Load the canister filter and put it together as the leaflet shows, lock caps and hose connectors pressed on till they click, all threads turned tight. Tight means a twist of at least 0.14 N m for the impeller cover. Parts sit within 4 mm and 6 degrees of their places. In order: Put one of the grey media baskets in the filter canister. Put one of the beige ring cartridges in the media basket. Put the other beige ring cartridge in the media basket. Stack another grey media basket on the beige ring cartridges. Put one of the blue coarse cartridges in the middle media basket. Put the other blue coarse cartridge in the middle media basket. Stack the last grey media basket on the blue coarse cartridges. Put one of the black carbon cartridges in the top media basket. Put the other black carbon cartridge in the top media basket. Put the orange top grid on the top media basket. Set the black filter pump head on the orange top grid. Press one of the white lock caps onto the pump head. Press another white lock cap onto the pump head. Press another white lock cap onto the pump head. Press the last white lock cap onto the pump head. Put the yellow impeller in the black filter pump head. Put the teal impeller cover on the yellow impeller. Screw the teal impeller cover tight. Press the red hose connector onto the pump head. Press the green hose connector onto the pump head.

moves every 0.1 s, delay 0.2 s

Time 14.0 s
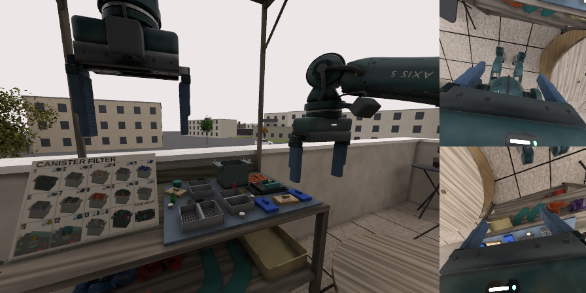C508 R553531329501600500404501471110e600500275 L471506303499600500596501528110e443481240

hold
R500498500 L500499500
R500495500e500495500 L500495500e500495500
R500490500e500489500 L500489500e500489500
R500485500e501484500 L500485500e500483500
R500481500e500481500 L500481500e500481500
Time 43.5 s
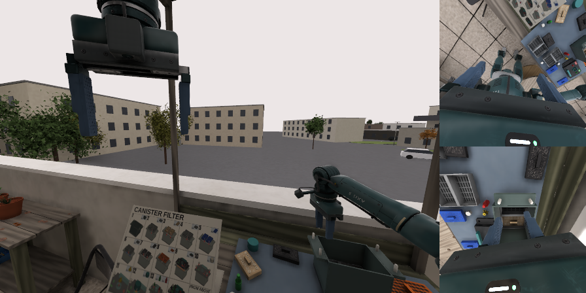C508 R593599372506600500505500600046e609560301 L471505303499600500596501528110e443481240

R449530512500489506500
R450532511499489506500
R450532511499489505500
R450532512499489505500
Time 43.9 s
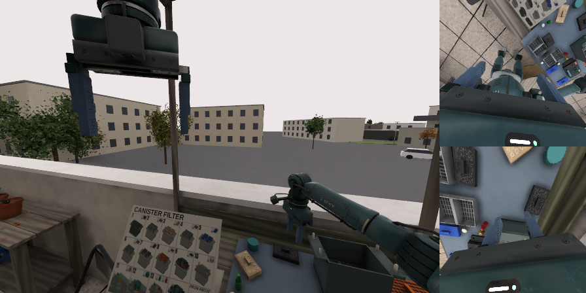C508 R569610378497600500488500599046e599565309 L471505303499600500596501528110e443482240

R450533512499489505500
R450532511499489505500
R452530511499490505500
R460525509499492504500
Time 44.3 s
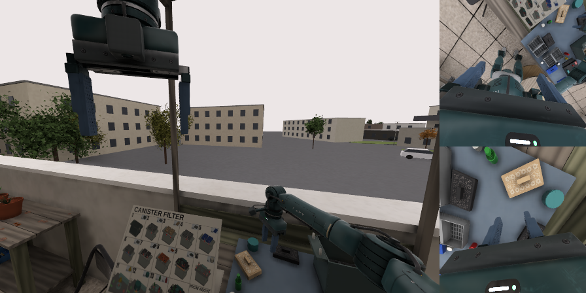C508 R547625383490599496471501596046e585572316 L471505303499600500596501528110e443481240

R470519506500494503500
R484510503500497502500
R496503501500499501500
hold
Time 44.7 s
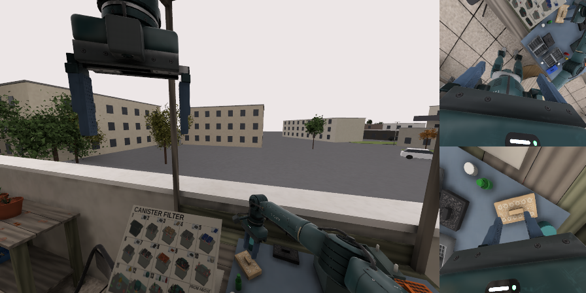C508 R531635387485599493460500592046e568575321 L471505303499600500596501528110e443481240

hold
R499512503500500500506
R498524504500499500500
R499525503
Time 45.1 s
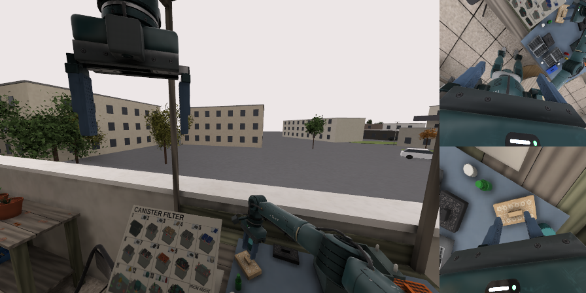C508 R531635387484599493460500592046e567576321 L471505303499600500596501528110e443481240

R500518501
R500509500
R500503500
hold
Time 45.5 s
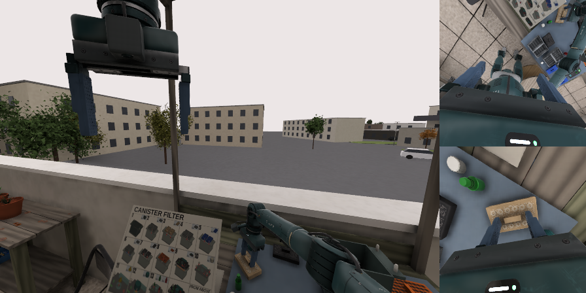C508 R530645388485599493459500591052e561578321 L471505303499600500596501528110e443482240

hold
R500499500500500500494
hold
hold
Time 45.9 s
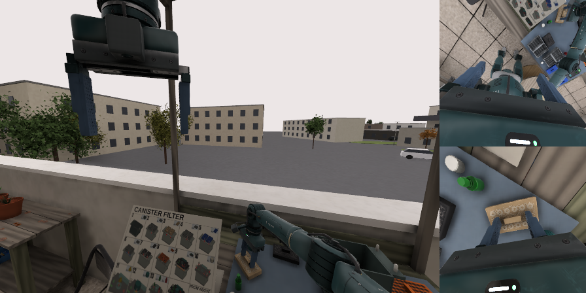C508 R530645388485599493459500591052e561578321 L471505303499600500596501528110e443481240

R500500500500500500494
hold
R500500500500500500494
hold
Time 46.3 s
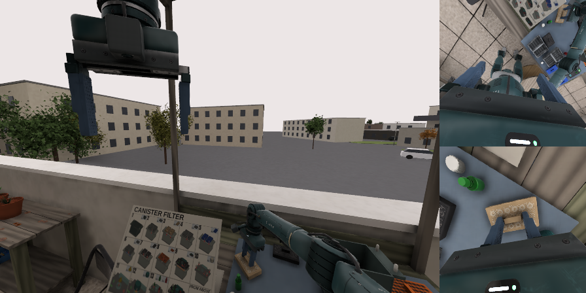C508 R530645388485599493459500591040e561578321 L471505303499600500596501528110e443481240

R500500500500500500494
hold
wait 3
R500491500
R500479500
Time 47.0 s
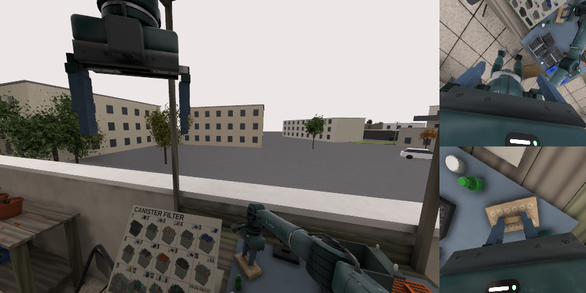C508 R530645388485599493459500591035e561578321 L471505303499600500596501528110e443481240

R500463500
R502451500500501500500
R509445498500502500500
R517447496500504500500
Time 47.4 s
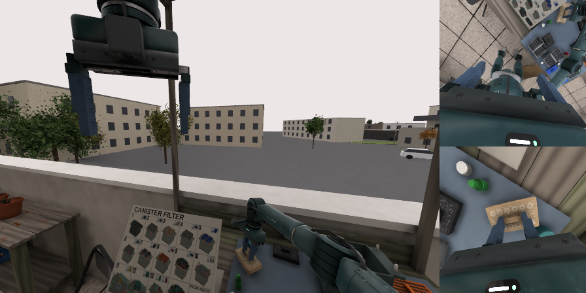C508 R530636388485599493459500591035e564575322 L471505303499600500596501528110e443481240

R530455493500508500500
R542463490500512500500
R549470489499514501500
R552475488499514501500
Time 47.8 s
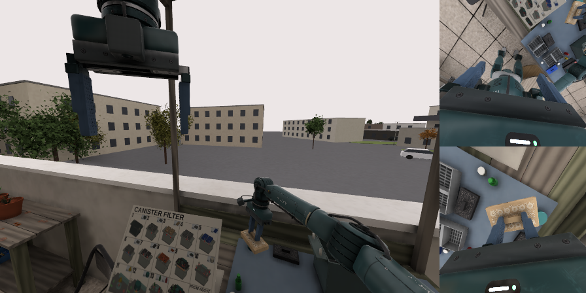C508 R538614386484599495466499594035e576567321 L471505303499600500596501528110e443482240

R553477488500514500500
R552478488500514500500
R553479488499514500500
R554482487499515500500
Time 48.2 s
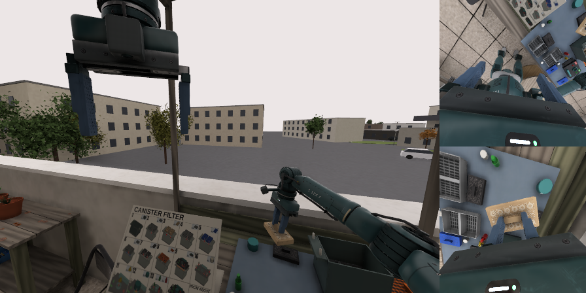C508 R561601381483599499487499599035e594563313 L471505303499600500596501528110e443482240

R555488487500515500500
R556496487500515500500
R553510488500514500500
R546522490500513500500
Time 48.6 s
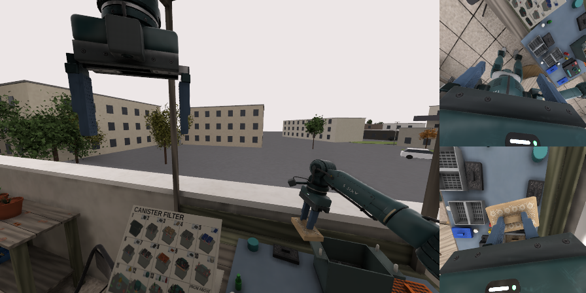C508 R585594375483598502510500600035e606560303 L471505303499600500596501528110e443482240

R533527493500509500500
R520526496500505499500
R509516498500503499500
hold
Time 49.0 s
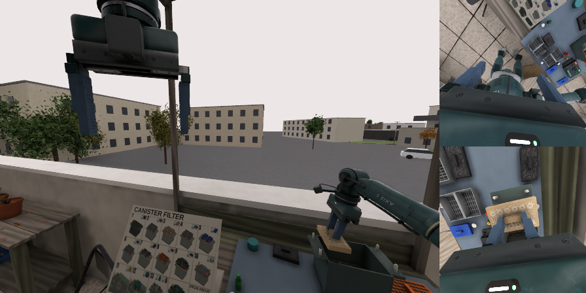C508 R605601370483598505528500596035e614561294 L471505303499600500596501528110e443482240

hold
hold
R500506500
R500514500
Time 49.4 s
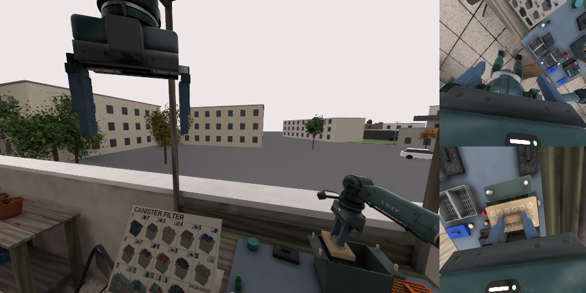C508 R607605370484599506531499595035e615561292 L471505303499600500596501528110e443481240

R500522500
R500527500
R500531500
R499534500
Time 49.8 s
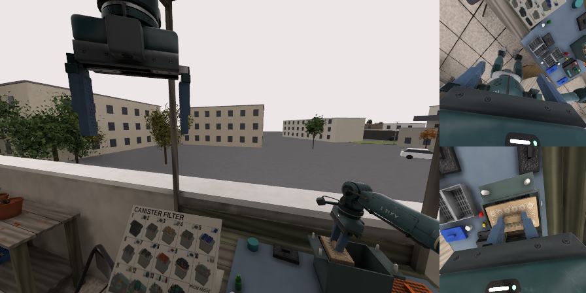C508 R607613370484599506531499595035e615563292 L471505303499600500596501528110e443481240

R499535500
R500535500
R501532500
R500529499
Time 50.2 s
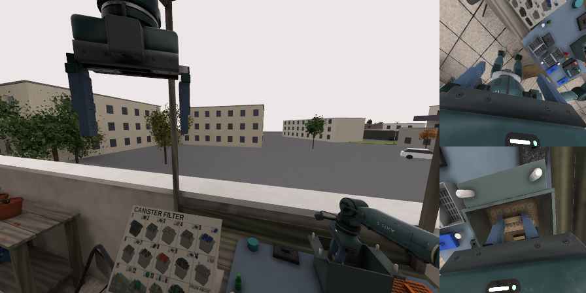C508 R607628370484599506531499595035e615567292 L471505303499600500596501528110e443481240

R500522499
R500514500
R500507500
hold
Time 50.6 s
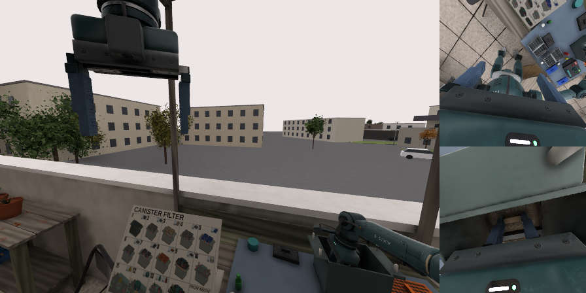C508 R607640369484599506530499595035e613571293 L471505303499600500596501528110e443482240

hold
hold
R500501500500500500511
hold
hold
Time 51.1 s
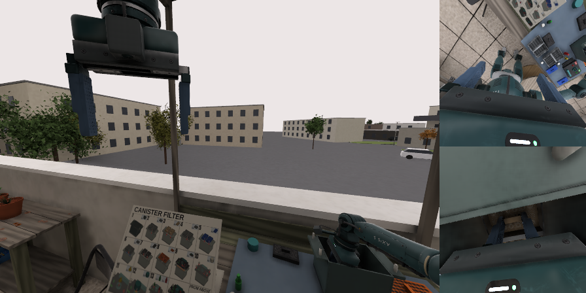C508 R607641370484599506530499595035e613571293 L471505303499600500596501528110e443482240

hold
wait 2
R500483500
R500465500
R500453500
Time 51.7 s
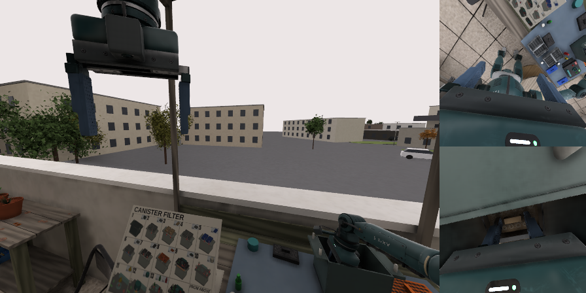C508 R607641369484599506530499595046e613571293 L471505303499600500596501528110e443482240

R499447499
R498445496
R495448490499499499500
R486462476499499498500
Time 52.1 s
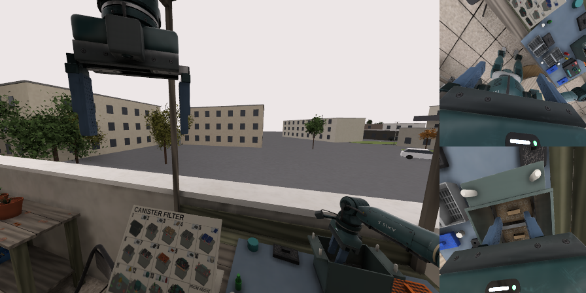C508 R607621370484599506531499595046e615565292 L471505303499600500596501528110e443482240

R477479461499500497500
R473496453498500496500
R472507453498499496500
R473519455498499496500
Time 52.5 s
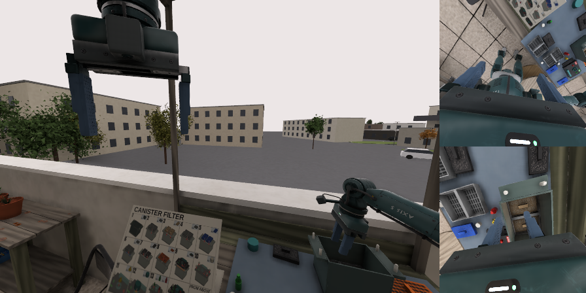C508 R601604359487599505530499595046e621559283 L471505303499600500596501528110e443481240

R474528457498499497500
R476534460498499497500
R478538462498500497500
R478538463498500497500
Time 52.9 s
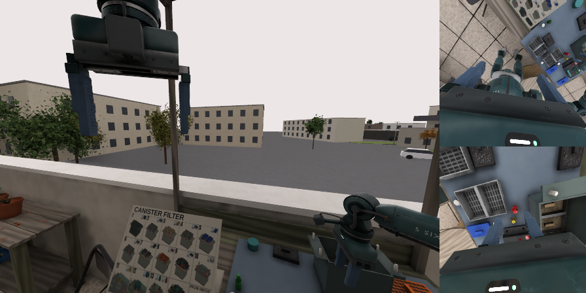C508 R589611340494600503529499596046e626553271 L471505303499600500596501528110e443482240

R479536465499500498500
R483530471499500498500
R488521479
R493511489
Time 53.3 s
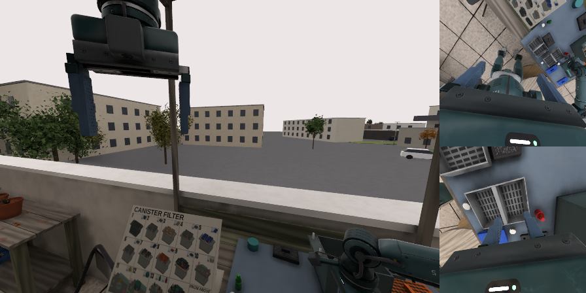C508 R579627323499600501528499596046e627551269 L471505303499600500596501528110e443482240

R498504497500499500500
hold
R500500500
R500501500500500500482
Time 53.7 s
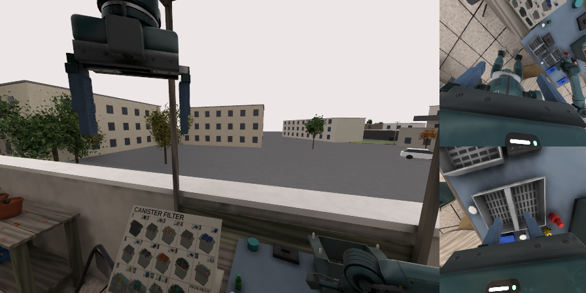C508 R576633318500600501528499596046e627552269 L471505303499600500596501528110e443481240

R500509500
R500517500
R500520500
R500520500
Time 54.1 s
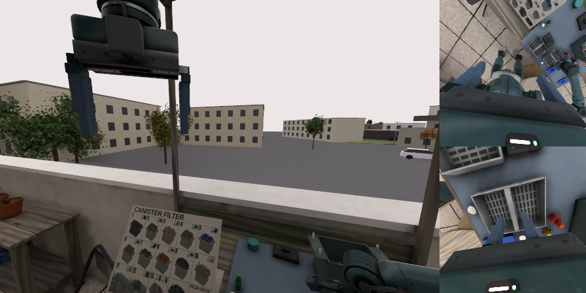C508 R576635318500600501527499596031e626552270 L471505303499600500596501528110e443481240

R500517500
R500513500
R500507500
hold
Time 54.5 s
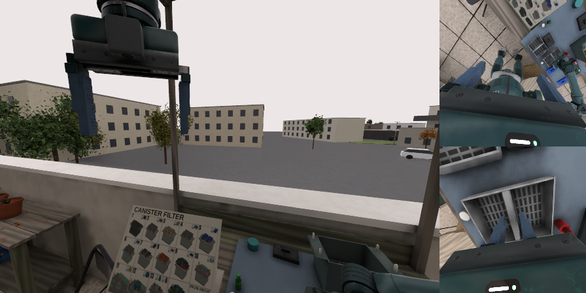C508 R576643318500600501527499596028e626556273 L471505303499600500596501528110e443481240

R500500500
R500500500
R500500500500500500472
hold
hold
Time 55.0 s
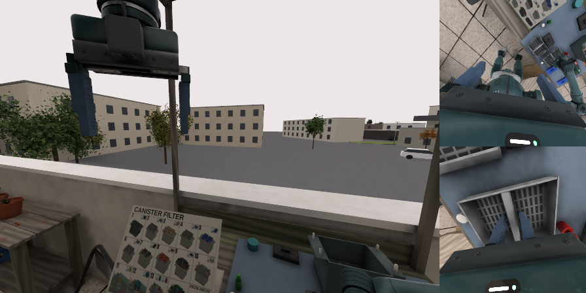C508 R576645318500600501527499596028e625556273 L471505303499600500596501528110e443481240

hold
hold
hold
hold
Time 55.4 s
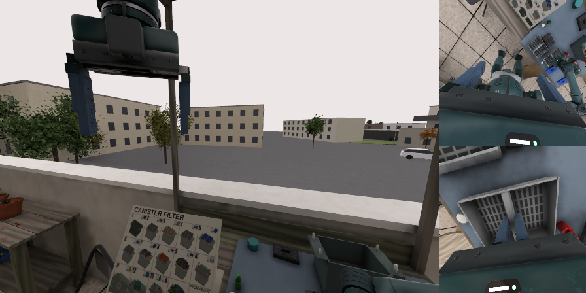C508 R576645318500600501527499596011e625556273 L471505303499600500596501528110e443482240

hold
R501490501
R502478502500502500500
R504464506500506500500
R508453510500509500500
R512449514500513500500
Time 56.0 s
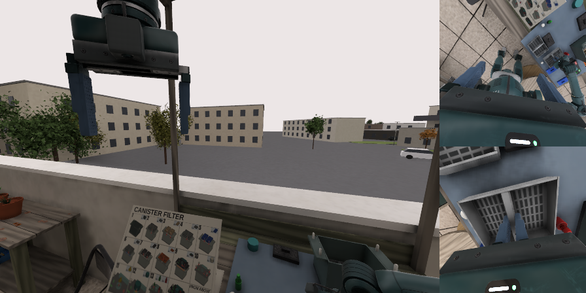C508 R576639318500600501530499595011e626554272 L471505303499600500596501528110e443481240

R515448518499517500500
R516448520499519500500
R518450522500520500500
R522457527500524500500
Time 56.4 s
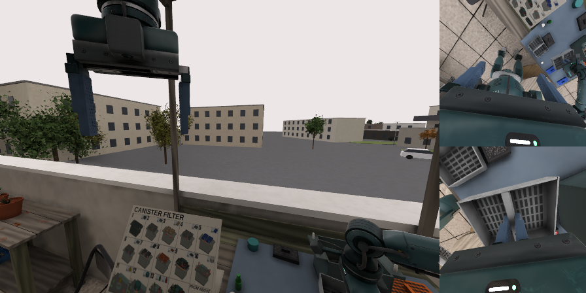C508 R582616325500600500550500586011e627549267 L471505303499600500596501528110e443482240

R526464532500529500500
R530474538500534499500
R534483542501538499500
R536490543501541499500e489514529
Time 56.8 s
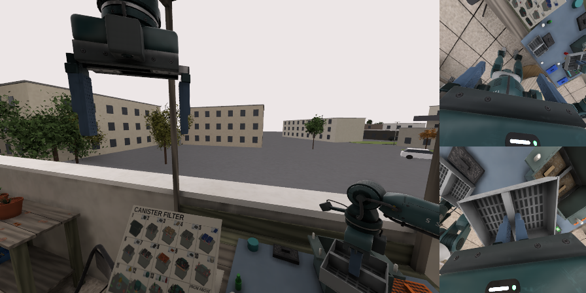C508 R593598338500600500581500559011e626551270 L471505303499600500596501528110e443481240

R536496543501541499500e486512532
R533511541500537499500e484511530
R529524537500533499500
R522529527501524499500
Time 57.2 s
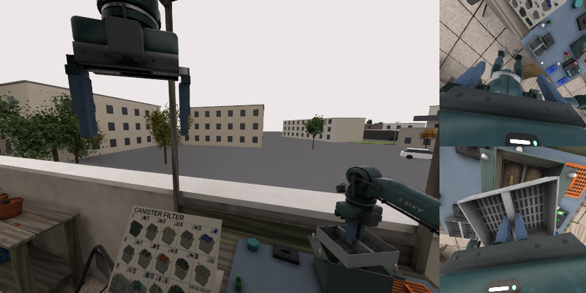C508 R608595357500600500600500501011e621558283 L471506303499600500596501528110e443481240

R514527516501514498500
R507516507501507498500
R502505502
hold
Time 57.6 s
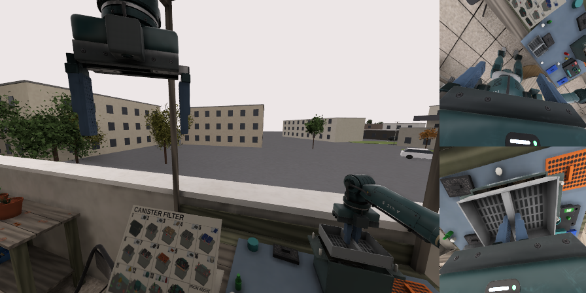C508 R617606366501600500595499470011e615562292 L471505303499600500596501528110e443481240

hold
R500507500
R500514500
R500516500
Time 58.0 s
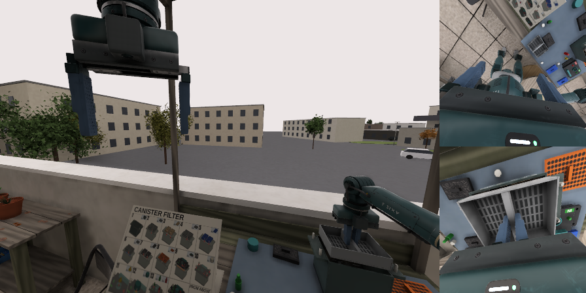C508 R617607367502600501595499469011e615562292 L471505303499600500596501528110e443482240

R500515500
R500515500
R500516500500500501500
R500521500
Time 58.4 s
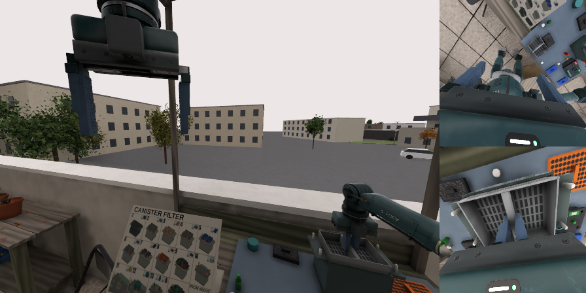C508 R617614367502600501595499469011e616564292 L471505303499600500596501528110e443481240

R500525500
R500528500
R500528500
R500522500
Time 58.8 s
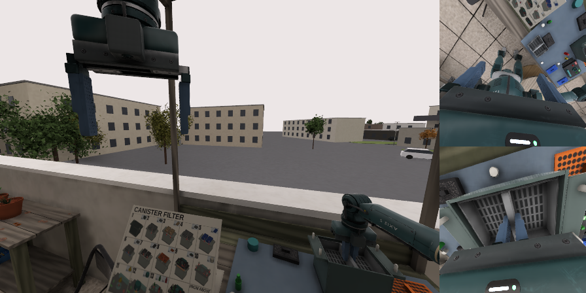C508 R617624366501600501595499470011e615566291 L471505303499600500596501528110e443481240

R500515500
R500507500
hold
hold
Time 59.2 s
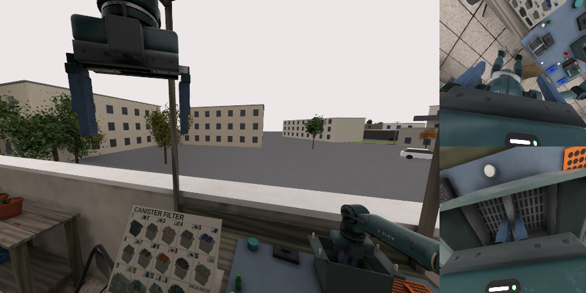C508 R617633367501600501595499470011e615569292 L471505303499600500596501528110e443482240

R500501500500500500511
hold
hold
hold
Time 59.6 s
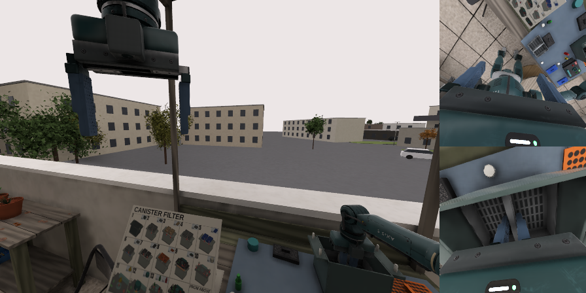C508 R617633366501600501595499470021e614569292 L471505303499600500596501528110e443481240

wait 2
R500483500500500500506
R500465499
R499452496
R498448490
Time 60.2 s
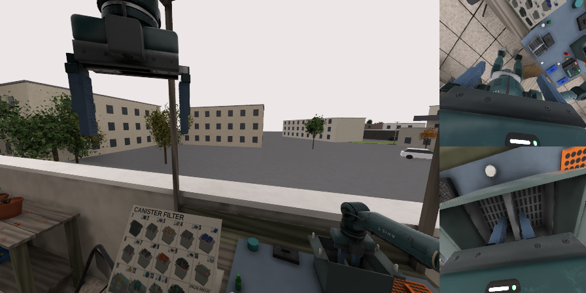C508 R617628366501600501595499470028e615568292 L471505303499600500596501528110e443481240

R495457475
R491472458
R489490449
R488505446
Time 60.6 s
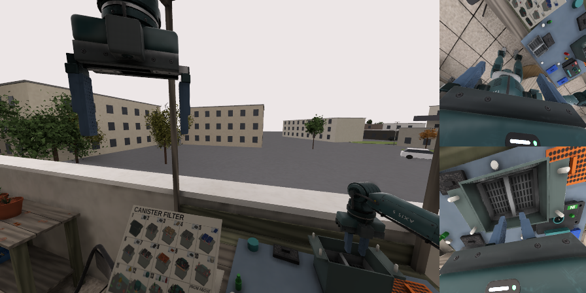C508 R615608358502600501595499469028e620561286 L471505303499600500596501528110e443481240

R488517446499499501500
R488524448
R488527449e503475463
R489528449e500479468
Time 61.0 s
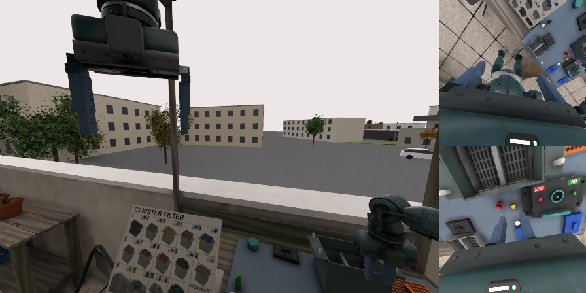C508 R610611335502600501596499471028e627548265 L471505303499600500596501528110e443482240

R489528450e498480471
R489528450e496482476
R489527451e496484478
R490525453
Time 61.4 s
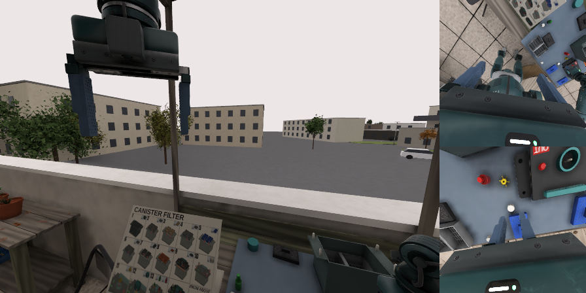C508 R605623313501600501596499471028e628537250 L471505303499600500596501528110e443481240

R492521461
R494516471
R496508484499499500500
hold
